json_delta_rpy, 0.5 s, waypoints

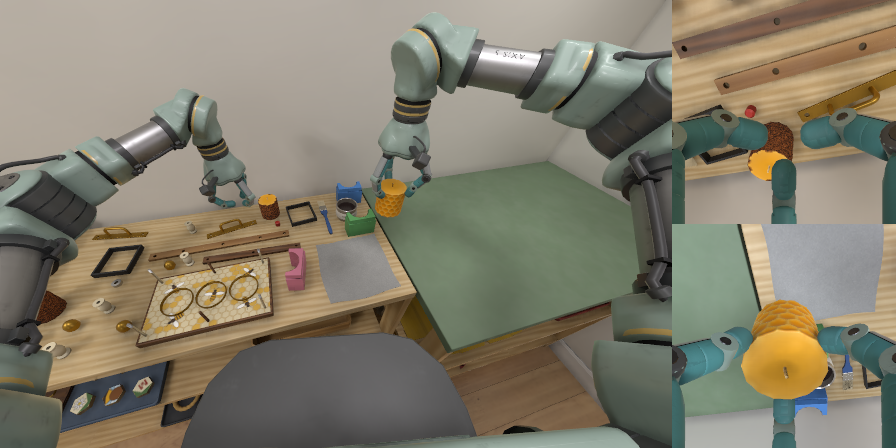R 507 -146 254, 1 -1 -100, 48 88 -1, 56, tips 0 -34 146, 30 18 146, -34 20 146. L 602 239 145, 3 -9 -100, -40 91 -10, 26, tips 0 21 133, 18 -11 132, -18 -11 133. Base. Head -4 45. Camera 105 13 548, 70 -5 -71, -6 -100 1

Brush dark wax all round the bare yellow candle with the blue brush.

{"right": {"position": {"x": 3.1, "y": -21.5, "z": -4.1}, "rotation": {"roll": 1.1, "pitch": 0.2, "yaw": -0.2}, "grip": 0.29, "thumb": {"thumb_x": 0.0, "thumb_y": 15.7, "thumb_z": -4.9}, "index": {"index_x": -19.9, "index_y": -10.4, "index_z": -7.1}, "middle": {"middle_x": 21.7, "middle_y": -12.3, "middle_z": -7.9}}, "left": {"position": {"x": 2.7, "y": -19.6, "z": 3.3}, "rotation": {"roll": 1.1, "pitch": 0.2, "yaw": -0.2}, "thumb": {"thumb_x": 0.0, "thumb_y": 0.2, "thumb_z": -0.3}, "index": {"index_x": -0.3, "index_y": 0.0, "index_z": 0.0}, "middle": {"middle_x": -0.4, "middle_y": 0.3, "middle_z": -0.3}}, "base": {"forward": 16.6, "left": -81.4, "turn_left": -11.9}}
